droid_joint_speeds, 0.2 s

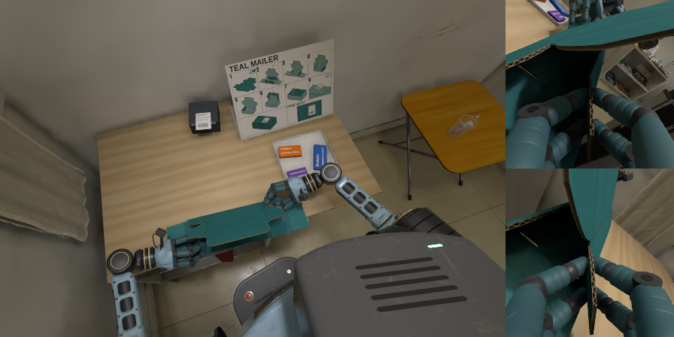R joints -17 27 -4 112 95 -68 -31, 361 -92 891, 16 94 -31, 80 6 60, 0, tips 19 -6 129, 19 6 130, -19 5 130, -19 -7 130. L joints -4 35 -5 95 106 -97 36, 333 167 894, -25 -92 -29, -78 1 62, 0, tips 18 6 131, 19 -6 130, -19 -7 130, -19 5 130. Torso joints 735. Base. Camera 152 75 1701, 38 -20 -90, -48 -87 -1

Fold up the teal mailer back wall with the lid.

[0.13, -0.03, -0.06, -0.34, 0.23, -0.07, 0.91, 1.00, 0.000, 0.000, 0.000, 0.000, 0.000, 0.000, 0.000, 0.000, 0.000, 0.000, 0.000, 0.000, -0.44, -0.12, 0.29, 0.19, -0.08, 0.13, -1.33, 1.00, 0.000, 0.000, 0.000, 0.000, 0.000, 0.000, 0.000, 0.000, 0.000, 0.000, 0.000, 0.000, 0.000, 0.000, 0.000, 0.00]
